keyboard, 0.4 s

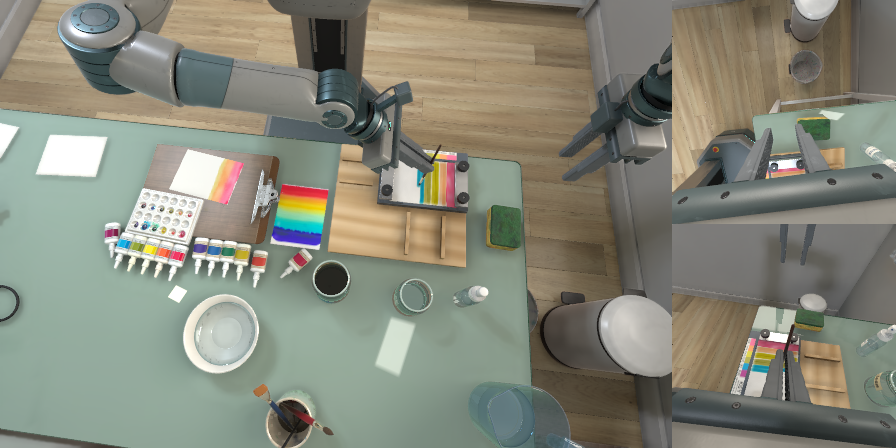R 178 635 340, 71 70 -7, -11 2 -99, 5. L 439 592 317, 0 100 0, -8 0 -100, 40. Base. Camera 770, -1 95 32, 100 1 0

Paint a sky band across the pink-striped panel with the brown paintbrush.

R> a3 s26 x5
